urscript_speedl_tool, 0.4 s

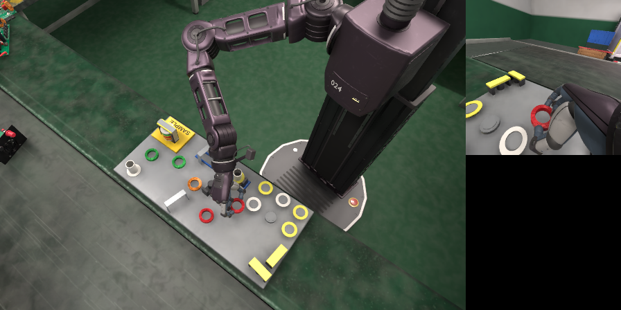R 12 812 287, 47 84 -28, -51 0 -86, 23, tips 13 15 91, 14 63 91, 5 36 56, -8 34 50, -17 33 45. Base. Camera 1617, 0 87 48, 100 0 0

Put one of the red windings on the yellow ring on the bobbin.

speedl(in_tool([-0.040, -0.159, -0.105, -0.13, 0.00, 0.19]), a=5)
rq_move(230)
set_thumb([0.000, 0.000, 0.000])
set_index([0.000, 0.000, 0.000])
set_middle([0.000, 0.000, 0.000])
set_ring([0.000, 0.000, -0.002])
set_little([0.000, 0.000, 0.000])
set_base([0.000, 0.000, 0.000])
